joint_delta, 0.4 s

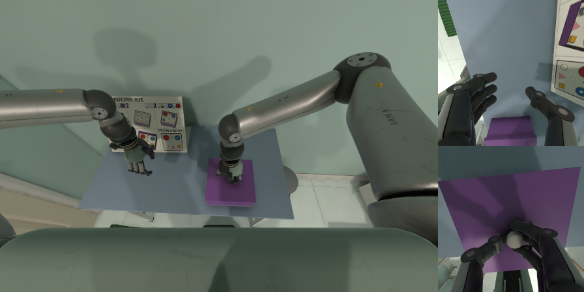R joints 95 14 -116 117 -67 -7 -76, 378 -43 891, 0 -3 -100, -5 -100 3, 16, tips 0 -13 143, 23 7 144, 0 20 146, -23 8 144. L joints 109 58 -126 123 -68 -2 -41, 418 301 936, -1 -1 -100, 98 -21 0, 49, tips 0 34 145, 23 -33 146, 0 -33 147, -23 -33 147. Torso joints 791. Base. Head 0 56. Camera 127 2 1505, 56 0 -83, 0 -100 0

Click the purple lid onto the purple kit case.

R496500496498502494498486t500511495i500501500m500487497r500501500 L500500500501500500501501t500500500i500500500m500500500r500501500 B500500500
